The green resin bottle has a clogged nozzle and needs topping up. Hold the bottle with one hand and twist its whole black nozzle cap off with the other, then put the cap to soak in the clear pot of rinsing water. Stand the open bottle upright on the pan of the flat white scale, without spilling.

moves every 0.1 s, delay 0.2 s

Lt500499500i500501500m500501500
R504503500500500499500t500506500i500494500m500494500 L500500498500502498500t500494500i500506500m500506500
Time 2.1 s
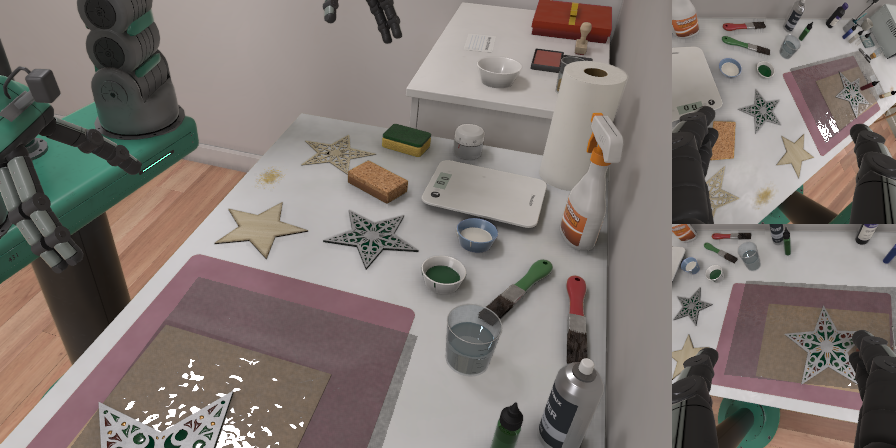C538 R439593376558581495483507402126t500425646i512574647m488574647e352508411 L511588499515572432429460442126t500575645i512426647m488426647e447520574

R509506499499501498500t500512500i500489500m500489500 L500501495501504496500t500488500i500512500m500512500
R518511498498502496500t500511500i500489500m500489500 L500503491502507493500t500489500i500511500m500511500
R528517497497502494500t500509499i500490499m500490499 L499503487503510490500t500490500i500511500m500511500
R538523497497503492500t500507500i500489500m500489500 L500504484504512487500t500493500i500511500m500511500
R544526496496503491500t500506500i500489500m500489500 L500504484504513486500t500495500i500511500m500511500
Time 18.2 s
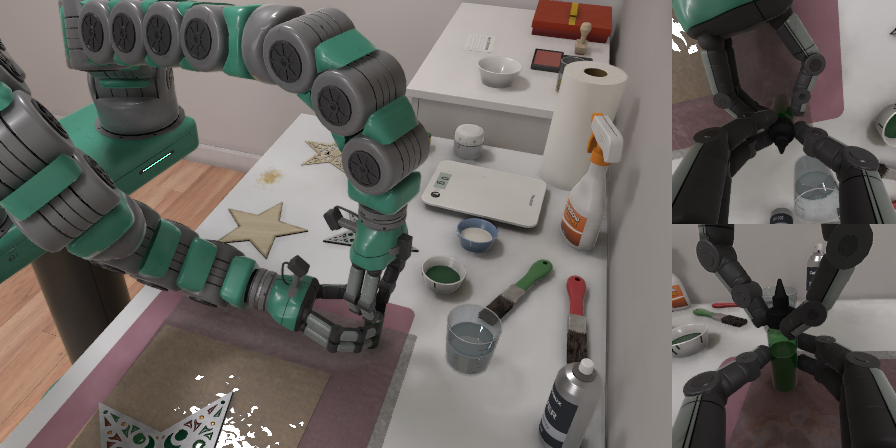C538 R513662400595517475474500403021t500481645i512518646m488519646e425599387 L515652400500600500559500581014t500516645i512486646m488484646e466573439

R501503499 L500501500500499500500
L500501500500496500500
L500500500500492500500
L499499500500488500500e499499500
L499500500500485500500e501495502
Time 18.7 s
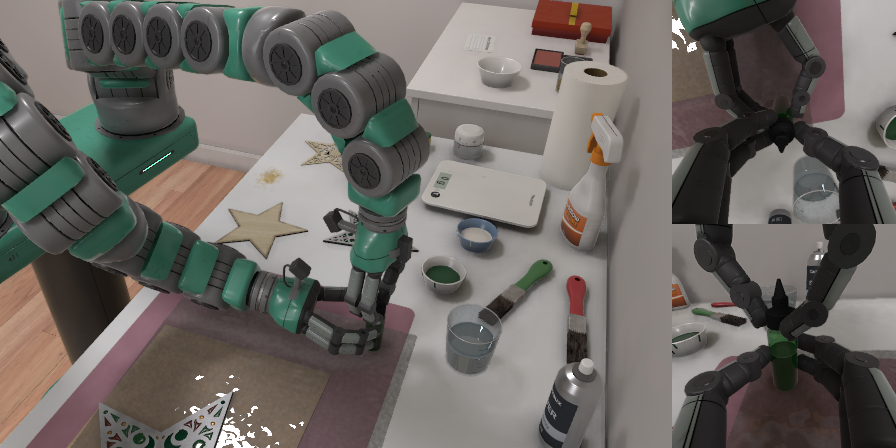C538 R513663400595517475475500403020t500481645i512518646m488518646e426600387 L515653400500600500555500583014t500516645i512486646m488483646e466574439

L500500500500481500500e500499500
L500499501500478500500e500499500
L499499501500476500500i500506498e500497501
L500500501500477500500e499501500
L500500500500486500500i500504499m500518493
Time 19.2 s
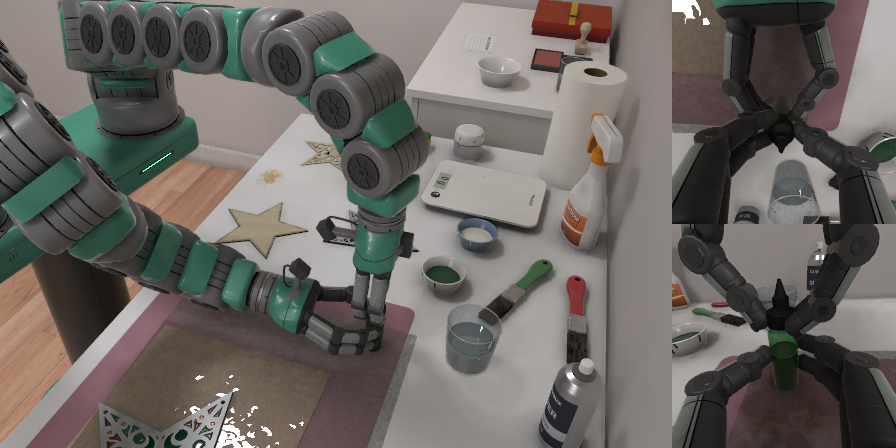C538 R513663400595517475475500403020t500481644i512518647m488519647e426600387 L514653400500600500526500597014t500516645i512487646m488482647e466573439

hold
hold
Rt500515494i500485494m500485494 L499500500t500485493i500504498m500521491
Rt500520491i500481492m500481492 L499500500500499500500t500480490i500509496m500525488
Rt500521491i500480492 L499499500500497500500t500479490m500526488
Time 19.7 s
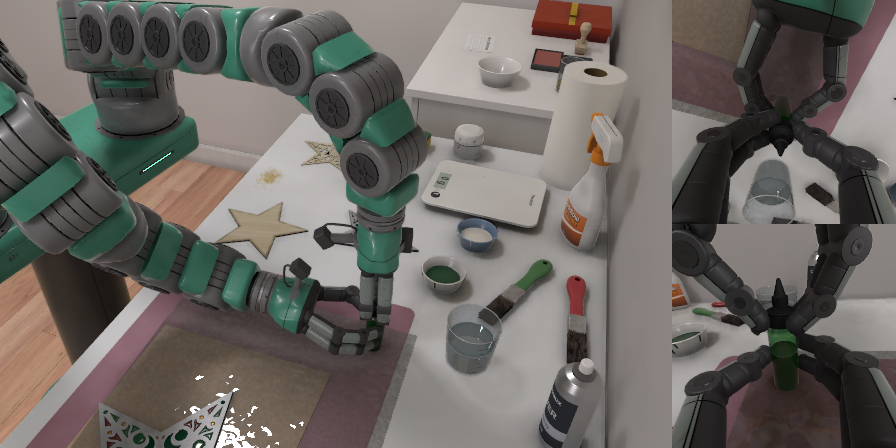C538 R513663400595517475475500403020t500481645i512518647m488519647e426600387 L514653400500600500509500600013t500516645i512489646m488481647e465574439

Rm500480492 L499499500500494500500t500479490m500527488
Rt500521491 L499500499500491500500e501498500
L500500499500488500500e503494502
L500499500500486500500e501497500
L499499500500484500500
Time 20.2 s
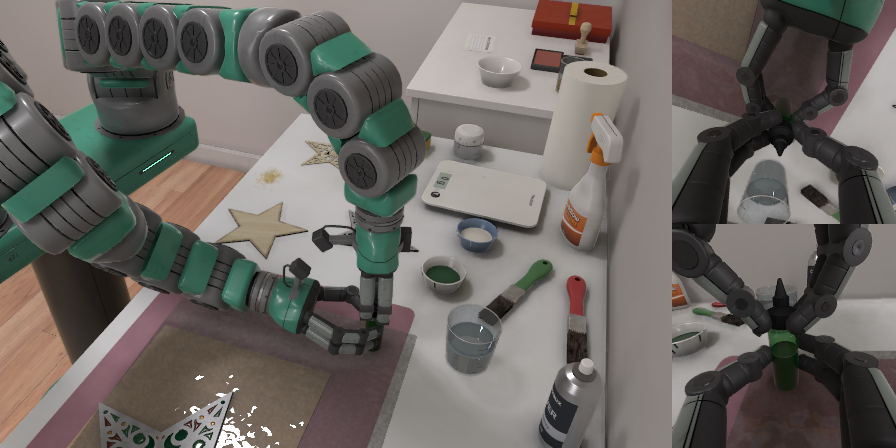C538 R513663400595517475475500403020t500482644i512518647m488519646e426600387 L514653400500600500499500600012t500515645i512490645m488482647e465573439

L499500500500481500500t500479490i500505498m500528487e497505497
L500499500500479500500i500502500e501499500
L500499499500476500500e500501499
L500499499500472500500e500501499
R500501499 L500499499500469500500m500530486e500501498
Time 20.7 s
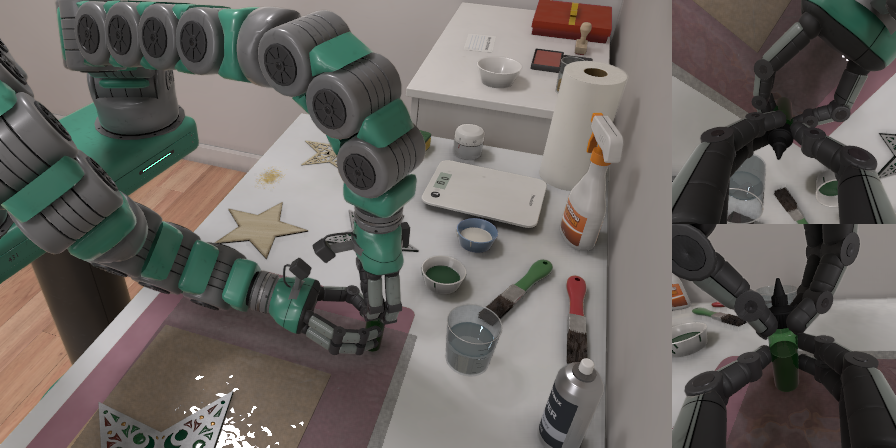C538 R513663400595517475475500403019t500482644i512518647m488519646e426600387 L514653400500600500467500594009t500514644i512494644m488480647e465574439

L500499500500468500500e501500499
L501500500500471500500e501499500
L501500500500476500500e500502498
L500499500500486500500
L500499500500495500500
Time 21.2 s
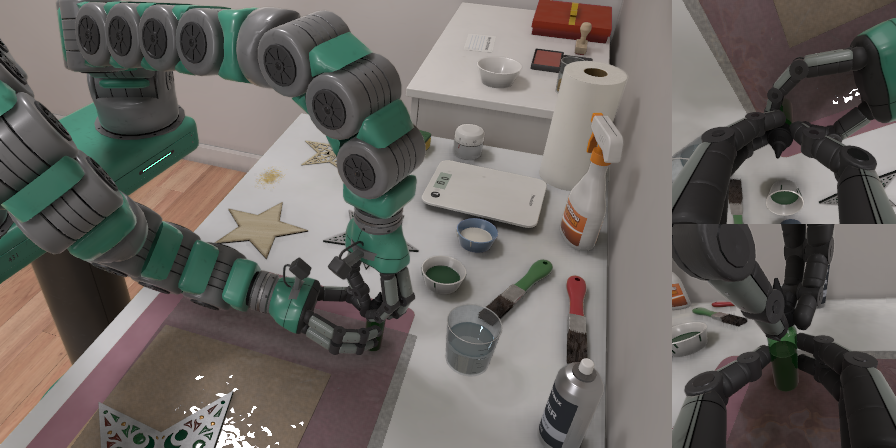C538 R513663400595517475475500403019t500481645i512517647m488518646e426600387 L514653399500600500423500564009t500513644i512493645m488480647e465574438

hold
hold
R500501499 L500500500500500500500
hold
Li500501500m500530485
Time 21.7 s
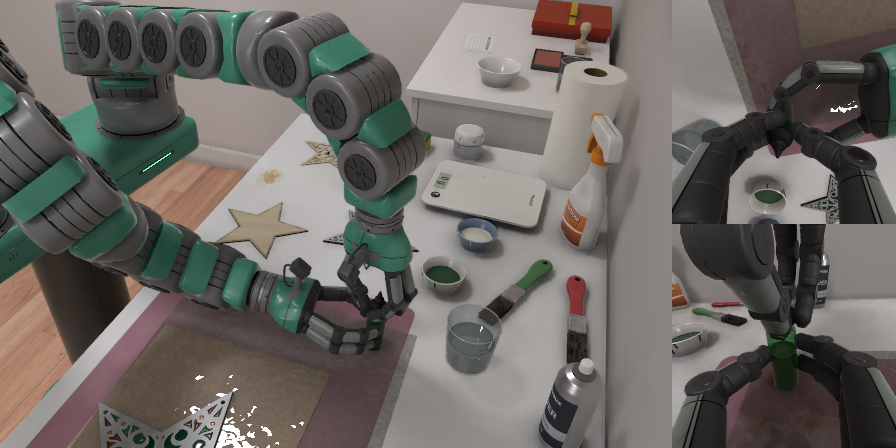C538 R513663400595517475475500403019t500481645i512517647m488518646e426600387 L514652399500600500418500557009t500513644i512493645m488480647e464575438

hold
Lt500488495i500501500m500519493
Lt500498499i500500499m500504499
Lt500501500m500499500
Lt500501500i500499500m500499500
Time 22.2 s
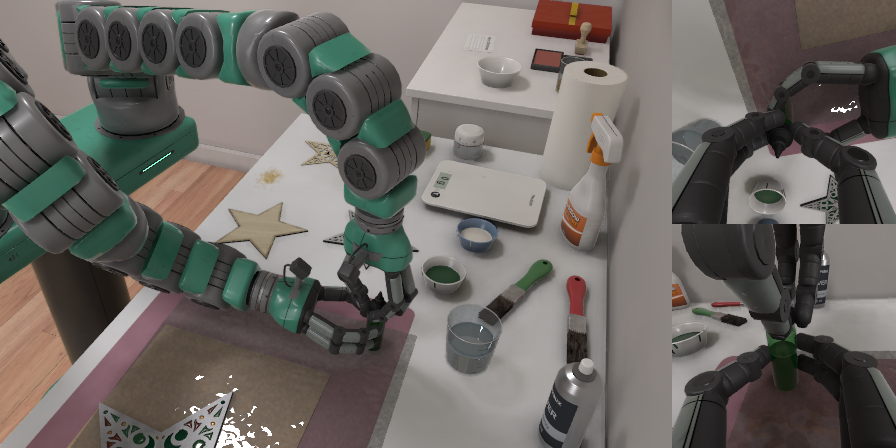C538 R513663400595517475475500403019t500481645i512517647m488518646e426600387 L514652399500600500418500557010t500514644i512493645m488480647e464575438

Lt500502500i500498500m500499500
Lt500502500i500497500m500499500
Lt500506500i500489501m500497499
Li500486502
Lt500504501i500485502
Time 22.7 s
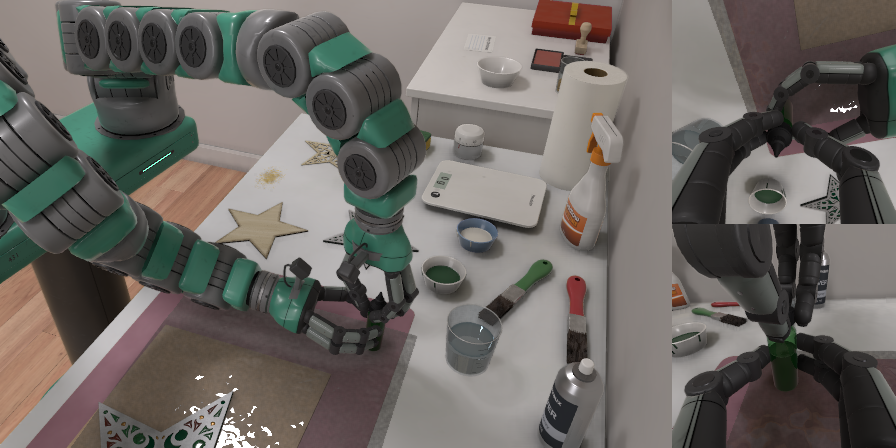C538 R513663400595517475475500403019t500481645i512517647m488518646e426600387 L514652399500600500418500557016t500517645i512490645m488476648e464575438

Lt500502501i500492501m500501500
L500500500i500499500m500503500
L502500502t500501500i500502500m500504500
L503500503500505500500
L502500502500518500500
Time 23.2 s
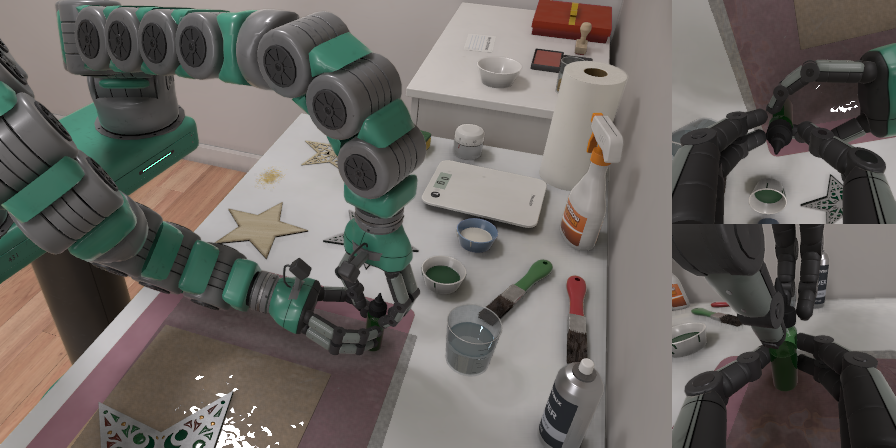C538 R513663400595517475474500403019t500481645i512517647m488518646e426600387 L514652399500600500418500557028t500522646i512477647m488476647e465575438

L501500501500532500500
L501499501500543500500
L501500501500550500500
L501499501500550500500
L502499500500544500500
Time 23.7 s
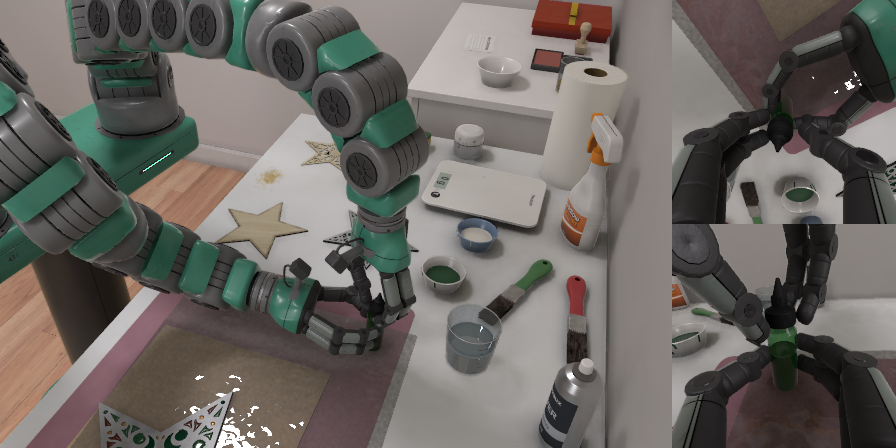C538 R513663400595517475474500403019t500481645i512517647m488518646e426600387 L515653400500600500457500590027t500523645i512478647m488479647e470566442

L501501500500532501500
L501500500500520501500
L500500500500509500500
hold
hold
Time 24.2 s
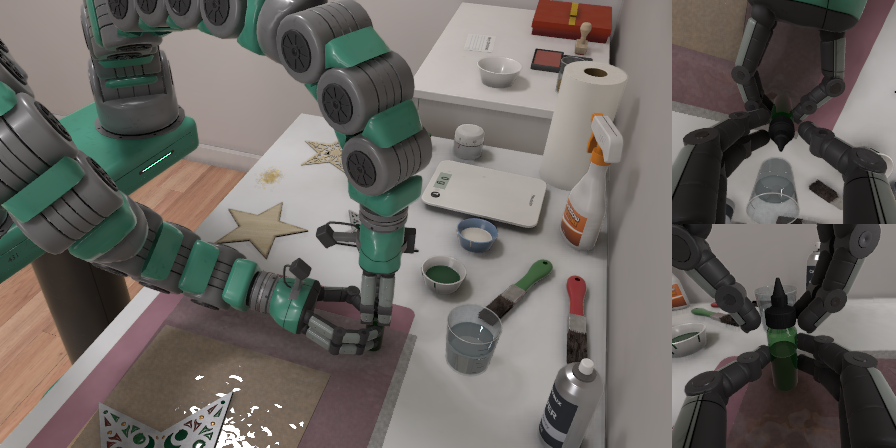C538 R513663400595517475474500403019t500481645i512517647m488518646e426600387 L515652400500600500517500599027t500523645i512478647m488479647e473563443

Lt500496500i500504500m500505500
L500501500t500495500i500505500
Lt500495500i500505500m500505500
Lt500495500i500505500m500502500
Lt500499500i500505500m500500499
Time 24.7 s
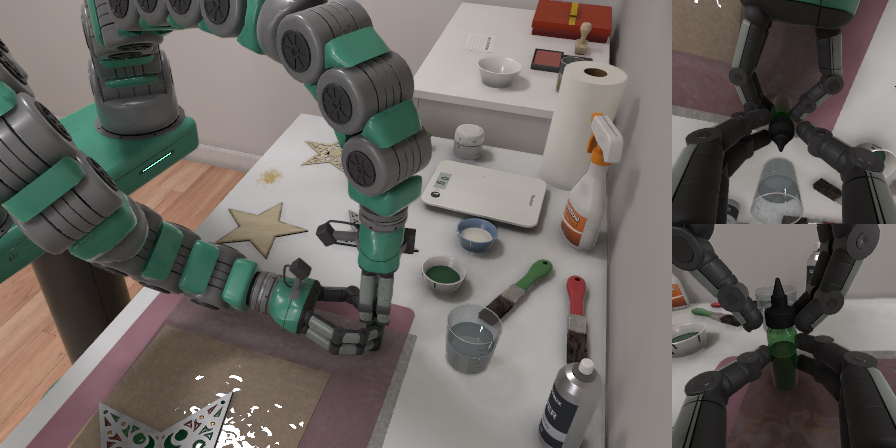C538 R513663400595517475474500403019t500481645i512517647m488518646e426600387 L515653400500600500517500598020t500519645i512482647m488482647e473563443

Lt500493497i500505498m500507497
Lt500485493i500511495m500514495
Lt500483492i500512494m500515495
Lt500484493i500512495
hold
Li500511496
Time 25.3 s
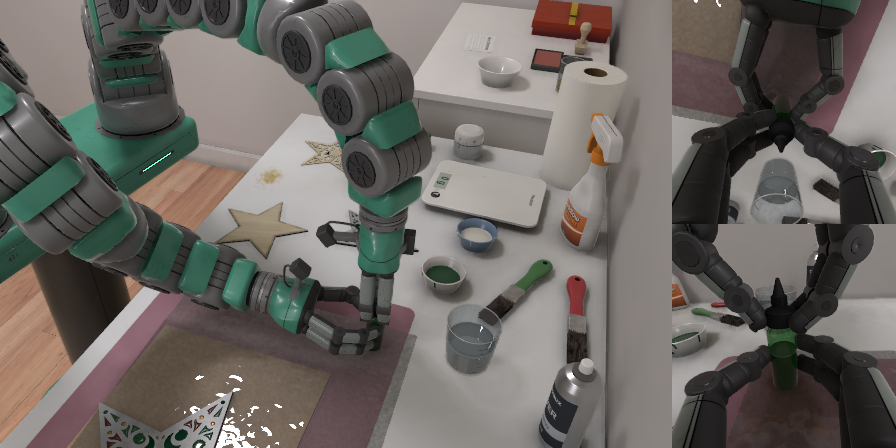C538 R513663400595517475474500403019t500481645i512517647m488518646e426600387 L515653400500600500517500598015t500516645i512485646m488484646e473564443

hold
L500500500500498500500
L500500500500493500500e497504499
L499500500500486500500t500483493i500512496m500515495
L499499500500478500500
L500499500500471500500t500482492i500513495
L500500500500464500500m500516494
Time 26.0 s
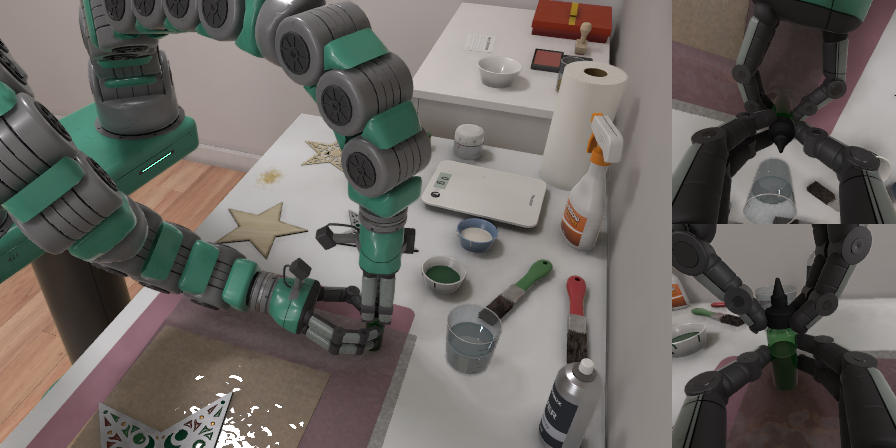C538 R513663400595517475475500403019t500481645i512517647m488518646e426600387 L515653400500600500503500600014t500516645i512485646m488484646e471565443

L499500500500459500500e490512494
L499500499500454500500e487517492
L499499499500451500500t500481491i500515494m500518493e486521490
L499499499500450500500e491513493
L499500499501450500500t500480490e497504497
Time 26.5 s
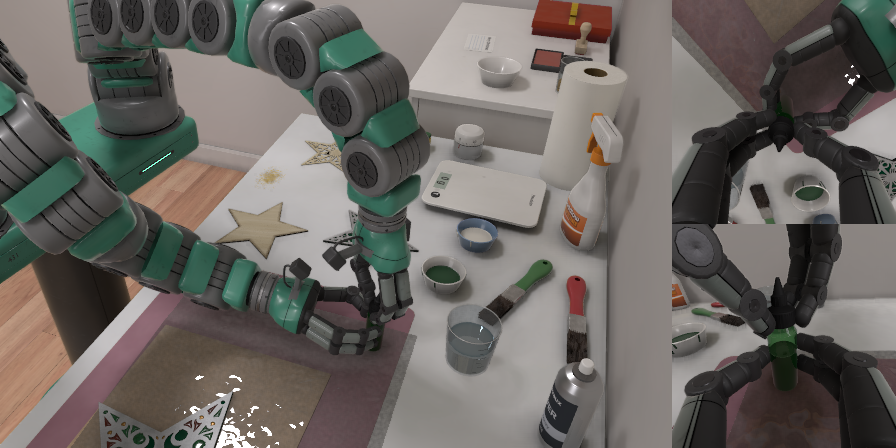C538 R513663400595517475475500403019t500481645i512517647m488518646e426600387 L515653400500600500435500576014t500516645i512485646m488483647e467572440

L500499499501450500500t500480491e499501498
L500499499500450500500e499501499
L500499499500450500500e500499501
L500499499500450500500e501498501
L501499499500450500500e500500500
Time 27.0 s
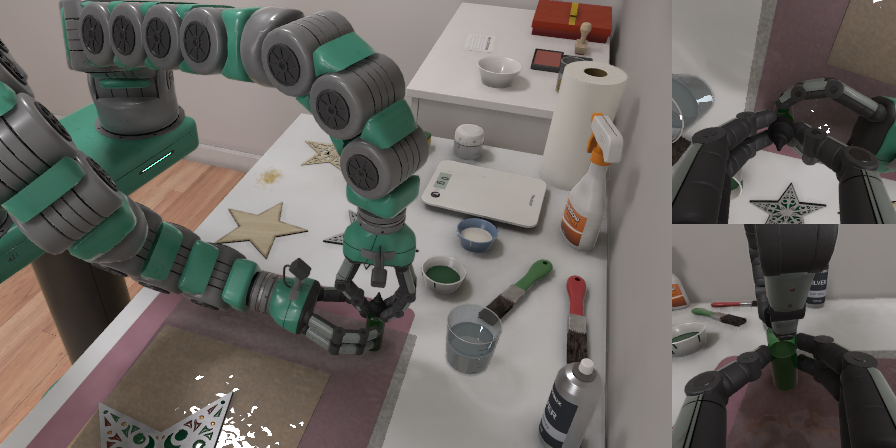C538 R513663400595517475475500403019t500481645i512517647m488518646e426600387 L514652400500600500400500494014t500515645i512485646m488484647e466573438

L501499499500449500500e500501500
L501499499500449500500e501498500
L501499499500450500500e501497501
L501499500500450500500e500500500
L500499500500452500500e499500500
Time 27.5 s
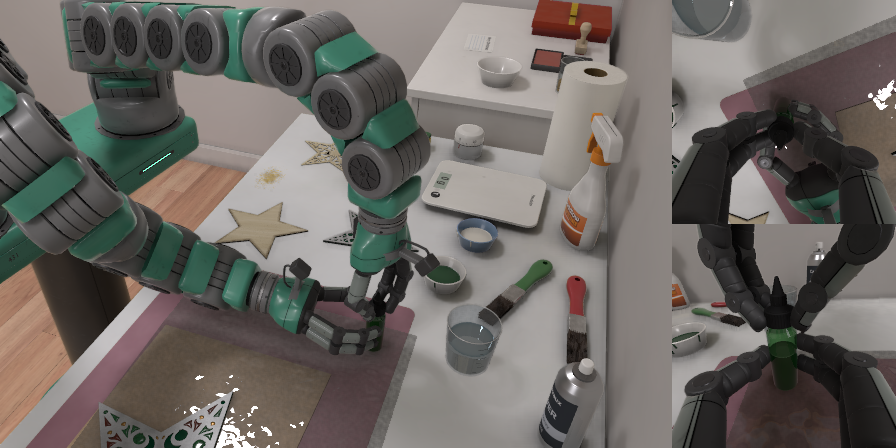C538 R513663400595517475475500403019t500481645i512517647m488518646e426600387 L515652399500600500445500416014t500516645i512485646m488484647e467573438

L501499499500457499500e499500500
L501499499500464499500e500498500
L500499500500474500500e500501500
L500499500500485500500i500516493m500519492
L500500500500493500500t500479490
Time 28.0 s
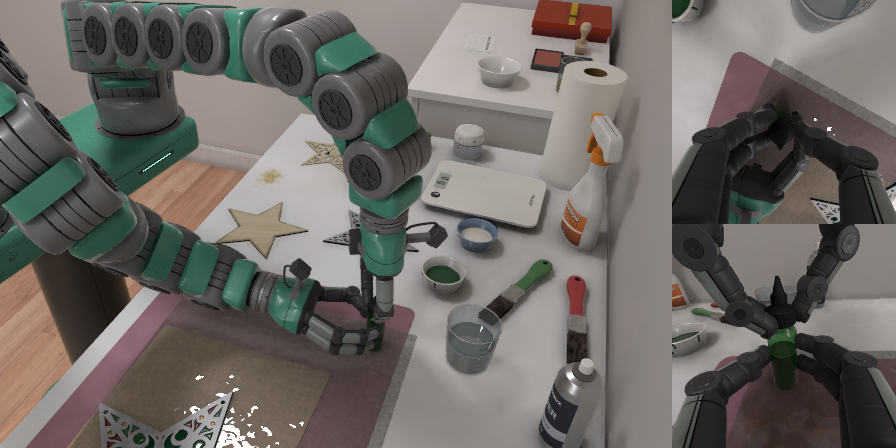C538 R513663400595517475475500403019t500481645i512517646m488518646e426600387 L515652399500600500519500402014t500516645i512485646m488484647e467574438

L500500500i500517493m500520492
hold
hold
Rt500520492i500483493m500484494 Lt500487494i500510496m500512495
Rt500518493i500485494m500485495 Lt500498499i500502499m500502499
Rt500517494m500486495 Lt500501500i500499500m500499500
